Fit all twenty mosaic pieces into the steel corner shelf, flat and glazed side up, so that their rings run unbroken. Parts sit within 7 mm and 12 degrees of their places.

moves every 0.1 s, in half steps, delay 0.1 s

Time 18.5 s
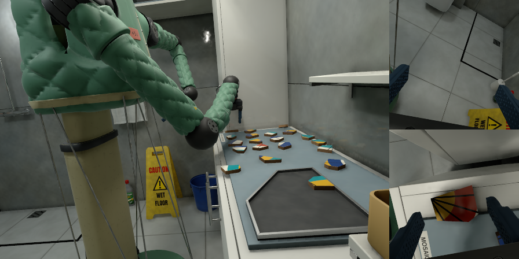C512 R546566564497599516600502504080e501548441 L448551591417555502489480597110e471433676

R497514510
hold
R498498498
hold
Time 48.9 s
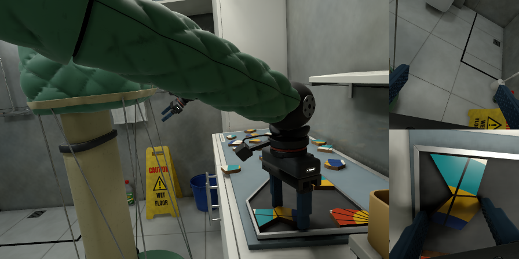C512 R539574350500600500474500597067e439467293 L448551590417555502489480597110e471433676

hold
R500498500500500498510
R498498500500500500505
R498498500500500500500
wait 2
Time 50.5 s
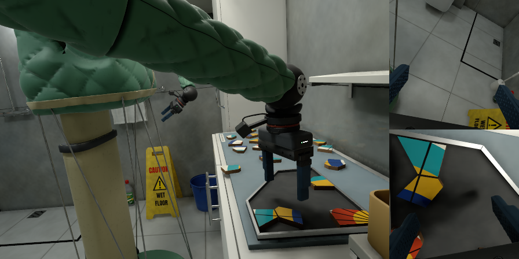C512 R543565366500600500465500593092e445467294 L448551590417555502489480597110e471433676

R524498623500474500500
R524498623502472500500
R524496625500472500500e601536547
R524498625500472500500e606534555
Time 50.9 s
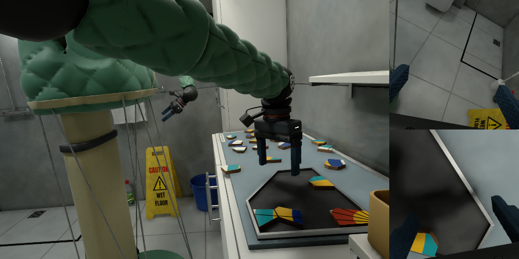C512 R549565392500600500447500585092e464476301 L448551590417555502489480597110e471433676

R526498623500472500500e604534561
R524498621500474500500e599534566
R524498623500476498500e597534572
R523504609502480498500e587530572
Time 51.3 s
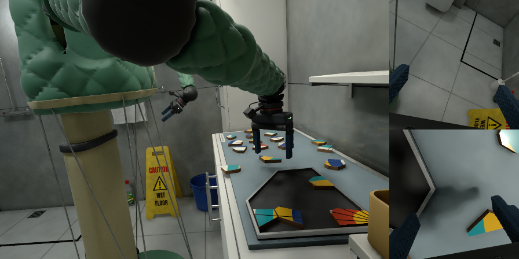C512 R555565419500600499431501572092e485483314 L448551590417555502489480597110e471432676

R518510595502484500500
R510518559
R504524526500498500500
R498516504
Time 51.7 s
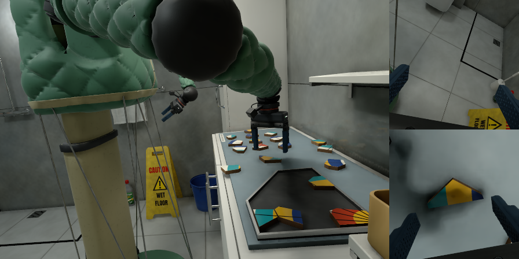C512 R559569436500600499425500566092e500489326 L449551591417555502489480597110e471433676

hold
R498498498
hold
hold
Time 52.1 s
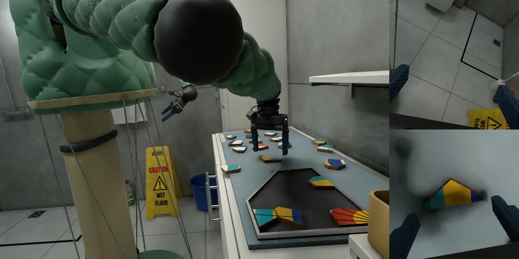C512 R559570436500600499425500566092e500490327 L448551590417555502489480597110e471433676

R498506500502498500500
R498512498
R496516496
R498514498
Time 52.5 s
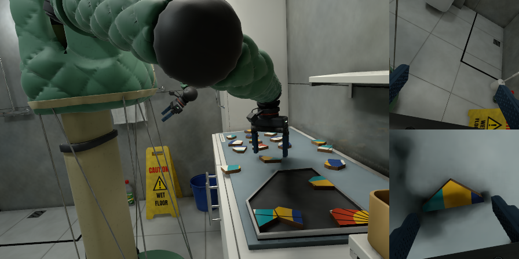C512 R559572436500600500424500565092e500491328 L448551590417555502489480597110e471433676

R498510500
R498506500
hold
hold
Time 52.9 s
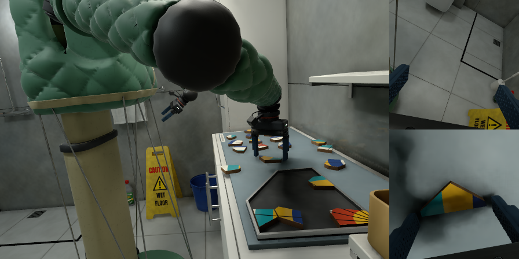C512 R559575436500600500424500565092e500492328 L448551590417555502489480597110e471433676

hold
R498496498500500500477
hold
hold
hold
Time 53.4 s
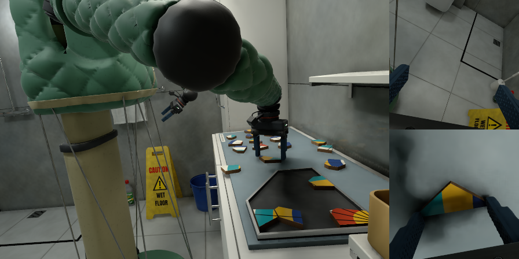C512 R559575436500600500424500565079e500492328 L448551590417555502489480597110e471433676

hold
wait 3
R498484498
R496466494500504498500
R492446474500520498500
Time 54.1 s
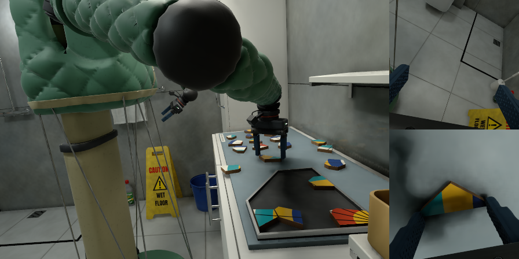C512 R559573436500600500424500565078e500492328 L448551590417555502489480597110e471433676

R485440449500540500500
R474454414500558500500
R467476390500572500500e417478435
R466492382500578500500e409480436
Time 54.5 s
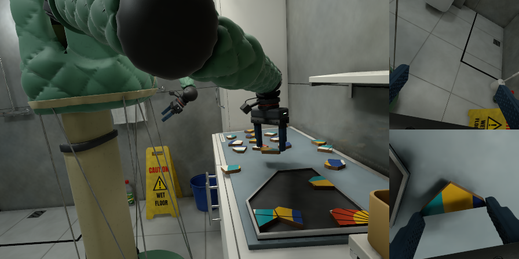C512 R555563423501600500450501587078e491487319 L448551590417555502489480597110e471433676

R469498392500576500500e416484450
R471500396500578500500e417488455
R473498400500580500500e421482459
R471498402500580500500
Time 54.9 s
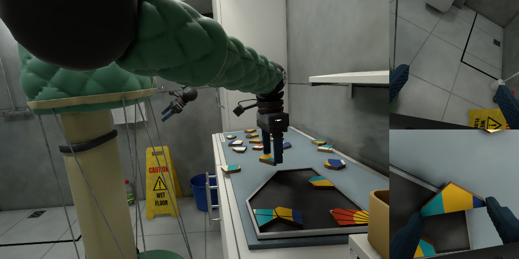C512 R549562400501600500506500600078e471483307 L448551590417555502489480597110e471432676

R471496402500578500500
R471498402500578500500
R471498400500578500500
R469500398500578500500
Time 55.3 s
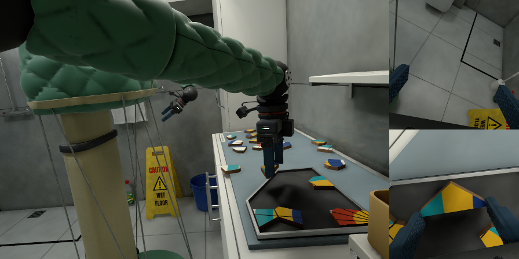C512 R543562379501600500561500580078e453478299 L448551590417555502489480597110e471432676

R469498396500578500500e430464477
R468498388500578500500e432456478
R468500384500576500500
R469508392500566500500
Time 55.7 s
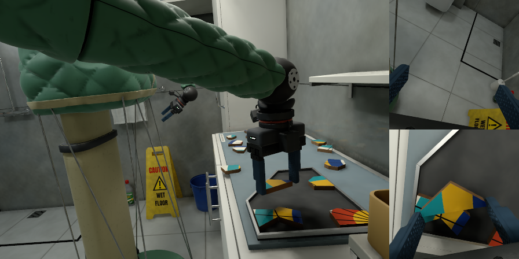C512 R537562356500600500594500533078e437470293 L448551590417555502489480597110e471433676

R471516404500554500500
R482526437500534500500
R492530472500514500500
R498518496
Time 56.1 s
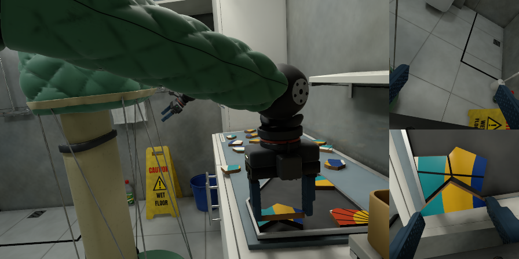C512 R532567339500600500600500500078e426464291 L448551590417555502489480597110e471433676

R498506502
hold
hold
hold
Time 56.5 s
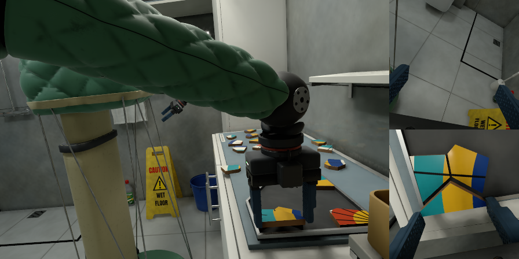C512 R532569339500600500600500500078e426465291 L448551590417555502489480597110e471433676

hold
R498498500500502500500
hold
R500496502
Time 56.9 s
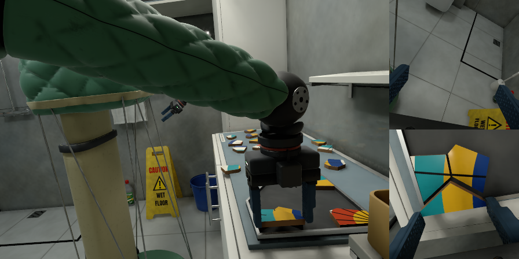C512 R532569339500600500600500499078e426465291 L448551590417555502489480597110e471433676

hold
hold
hold
R498504500
R498510500502498498500
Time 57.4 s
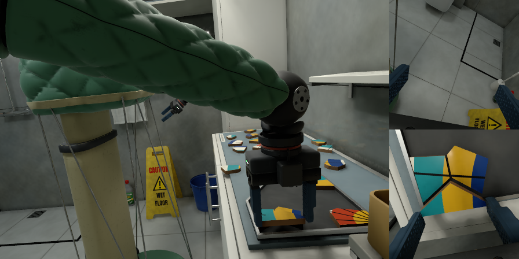C512 R532569339500600500600500499078e426465291 L448551590417555502489480597110e471433676

R498512500
R498510500
R498506500
R498504500
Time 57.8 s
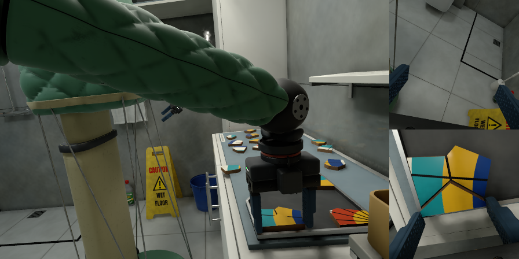C512 R532572339501600501600499500078e426466291 L448551590417555502489480597110e471433676

hold
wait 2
R498498500500500500510
R498498500500500500505
hold
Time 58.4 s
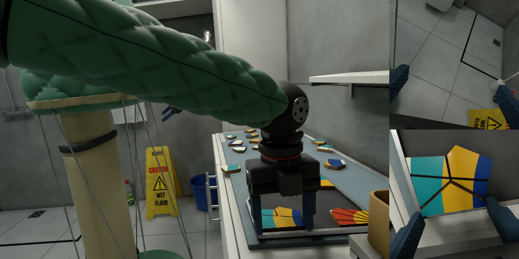C512 R532573339501600500600499500078e426467292 L448551590417555502489480597110e471433676

hold
hold
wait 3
R498482502
R499466512
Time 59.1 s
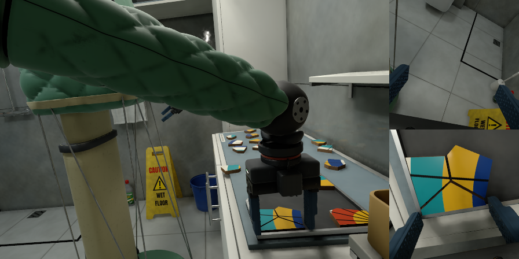C512 R532573339501600501600499500083e426467292 L448551590417555502489480597110e471433676

R501460548500492500500
R504468588500484500500
R506480616500478500500e555530510
R506492628498474500500
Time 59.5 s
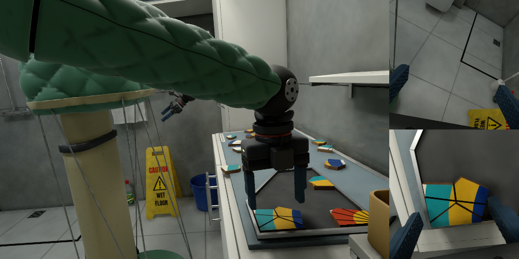C512 R533566352501600501600499508083e429467292 L448551590417555502489480597110e471433676

R507496634498470500500
R505498634500468500500
R505498634502466500500e586552532
R505498636502464500500
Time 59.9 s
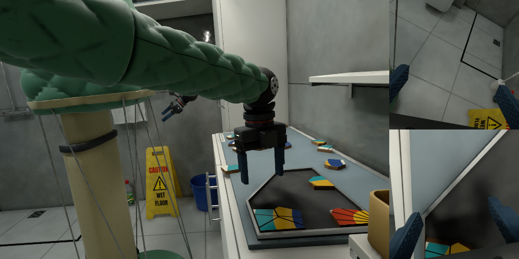C512 R535565381501600500596499530083e443477296 L449551590417555502489480597110e471433676

R505498634500464500500
R505498634500462500500
R507498632500462500500e604552561
R505498634500462500500e609546569
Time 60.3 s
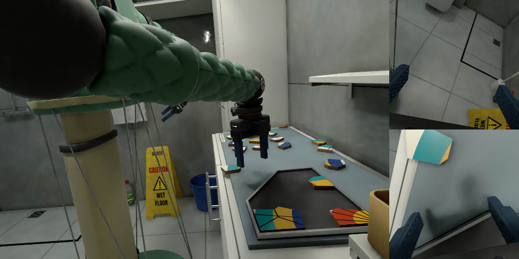C512 R536565409500600500584500555083e463489305 L448551590417555502489480597110e471433676

R505496636500460500500e609546577
R505498634500460500500e606546583
R505498632500462500500e602542589
R505498632502464500500e601536597
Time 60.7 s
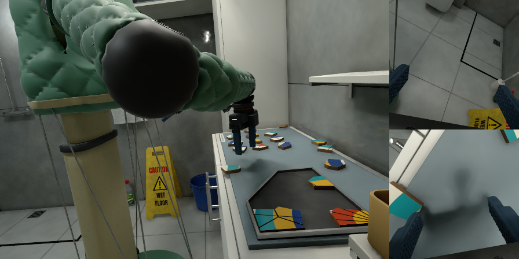C512 R538565438500600500564500576083e485499321 L448551590417555502489480597110e471433676

R505496630502466500500e595532602
R505496632500468500500e593530608
R505498632500470500500e588526616
R505498632502470498500e580522619
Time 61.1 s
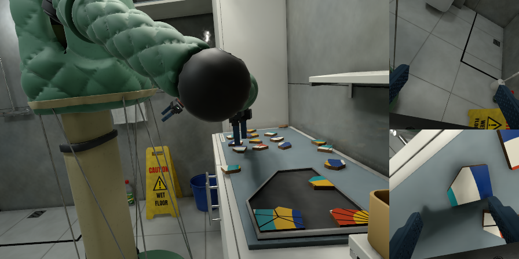C512 R540565467500600499543501590083e506506342 L448551590417555502489480597110e471433676

R506502624502474498500e570518616
R503508610500480500500
R501518574500488500500
R498524536502494500500
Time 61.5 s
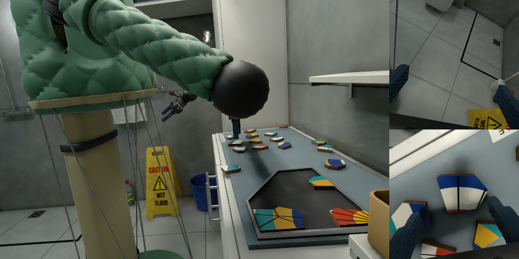C512 R541567493500600499527501596083e520510366 L448551591417555502489480597110e471433676

R499516508
hold
R498498498
hold
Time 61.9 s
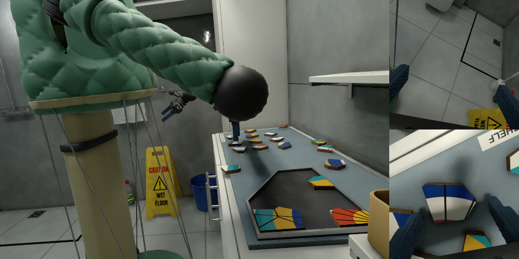C512 R541570495500600500526500597083e521512371 L448551590417555502489480597110e471433676

R498500500500500500493
R498506498
R496512498500498498500
R496516498
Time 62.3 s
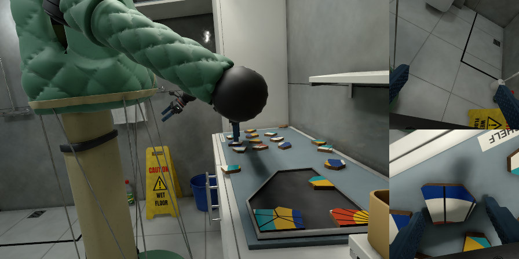C512 R541572495500600500526500597076e521512371 L448551591417555502489480597110e471433676

R498514498
R498510498
R498504498
R498500498
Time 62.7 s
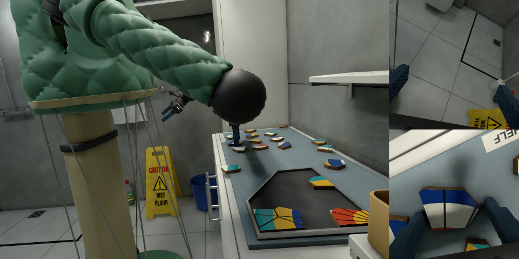C512 R541575495500600500525500597076e520514371 L448551590417555502489480597110e471433676

hold
hold
R498498498
hold
R498498496
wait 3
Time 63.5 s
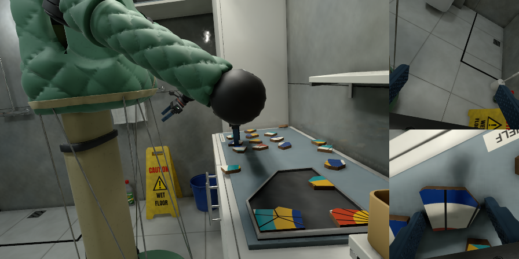C512 R541575495501600500525500597076e520514370 L448551590417555502489480597110e471433676

R498498498500500500478
hold
hold
hold
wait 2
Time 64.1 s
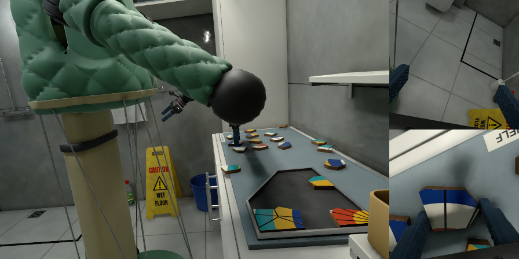C512 R541575495500600500525500597064e520514370 L448551590417555502489480597110e471433676

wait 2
R498480498
R498462494
R500444470500498500500
R502438438
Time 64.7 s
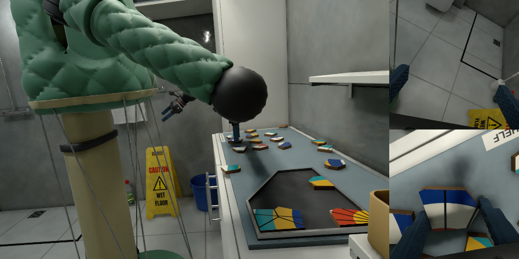C512 R541570494500600500525500597064e521513370 L448551590417555502489480597110e471433676

R505454399500496500500e478454415
R508478377500496500500e459456397
R509492365500496500500e447458393
R507496365500496500500e439458396
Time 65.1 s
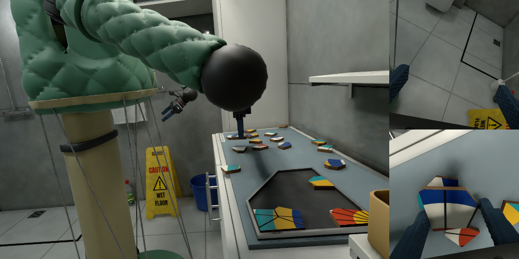C512 R543562472501600500522500597064e515504352 L448551590417555502489480597110e471433676

R507498367500494500500
R509498367500494500500
R507498369500494502500
R507496365498494500500e426452419
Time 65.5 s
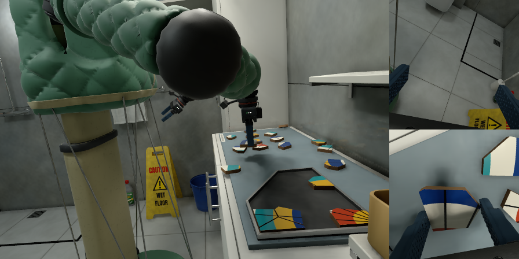C512 R545563444500600500518499598064e500495330 L448551590417555502489480597110e471433676

R507496367498494500500e427450427
R507498367500494500500e423452433
R509498369500494500500e424458441
R509498365500496500500e424456445
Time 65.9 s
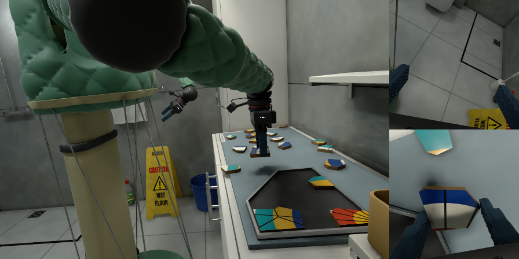C512 R547563416500600500514500599064e483484313 L448551590417555502489480597110e471432676

R509498365500496500500e427458453
R509498365500494500500e429460459
R507498369500494500500e433462464
R507496367498496500500e440464470
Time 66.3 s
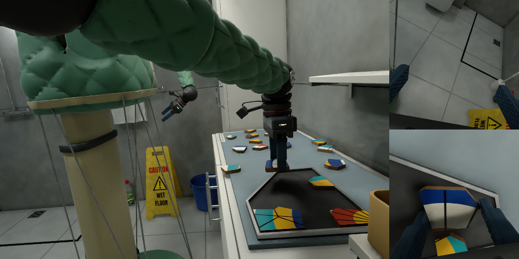C512 R549563387500600500510500600064e465475302 L448551590417555502489480597110e471432676

R507496367498496498500
R507500367500496498500
R508508375500496500500
R507516391500496500500
